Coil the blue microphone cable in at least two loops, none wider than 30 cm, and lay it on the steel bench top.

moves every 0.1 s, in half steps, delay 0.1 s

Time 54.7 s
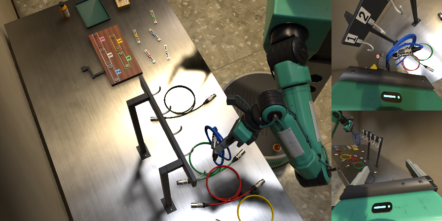C564 R505762532458512410416457533110e537842612 L524786357438572470535560572006e605823352

hold
hold
hold
hold
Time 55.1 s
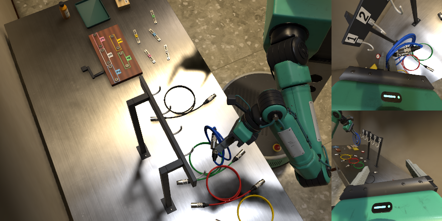C564 R505762532458512410416457533110e537842612 L524786357438572470535560572006e605823352

hold
hold
hold
hold
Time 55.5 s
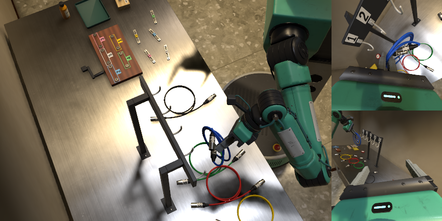C564 R505762532458512410416457533110e537842612 L524786357438572470535560572006e605823352

hold
hold
hold
hold
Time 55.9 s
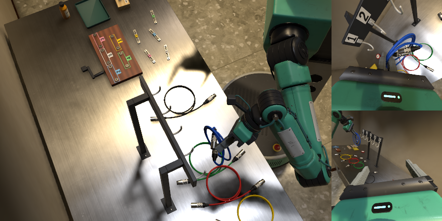C564 R505762532458512410416457533110e537842612 L524786357438572470535560572006e605823352

hold
hold
hold
hold
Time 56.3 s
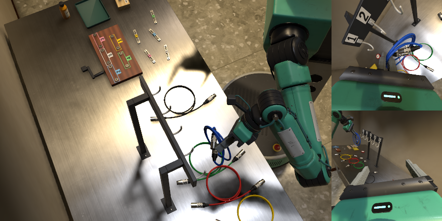C564 R505762532458512410416457533110e537842612 L524786357438572470535560572006e605823352

hold
hold
hold
hold
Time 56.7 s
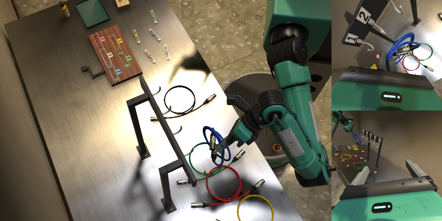C564 R505762532458512410416457533110e537842612 L524786357438572470535560572006e605823352

hold
hold
hold
hold
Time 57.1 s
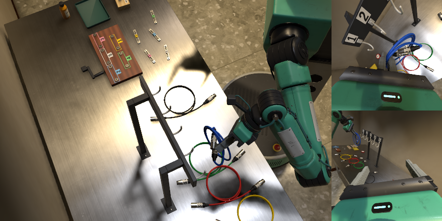C564 R505762532458512410416457533110e537842612 L524786357438572470535560572006e605823352

L502498503
L499504510503496501500
L494514520508492502500
L484528536514484503500
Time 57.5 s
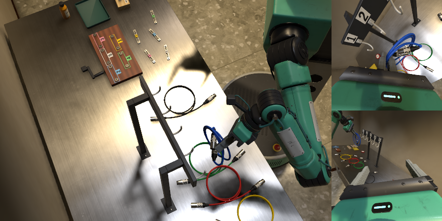C564 R505761532458512410416457533110e537842612 L524787358438572470534560573006e605823352

L476544553522478505500
L468558567528472506500
L463564573532468506500
L457566571535466507500
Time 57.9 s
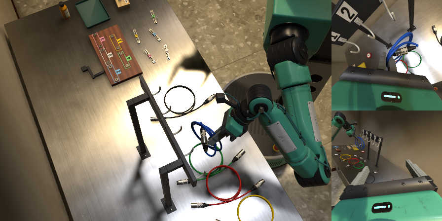C564 R505762532458512410416457533110e537842612 L518796368440574470518549585006e604823352

L452566567533466508500
L446566562533466508500e474470488
L441566556533466508500
L434564548533466508500
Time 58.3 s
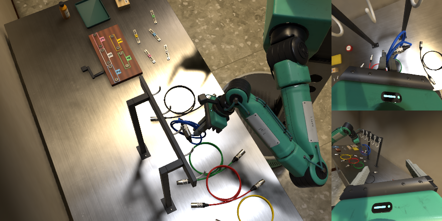C564 R505762532458512410416457533110e537842612 L507811382443578474491526596006e600819350

L428562543533466508500e443474491
L424562540533464508500e436470492
L422562537533464508500e436454492
L425562535532466510500
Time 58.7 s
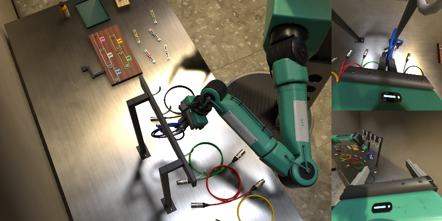C564 R505762532458512410416457533110e537842612 L490826392445580478465501594006e587812348

L433564532532466510500
L452568525533464508500
L474572519533464508500
L496574512531466509500
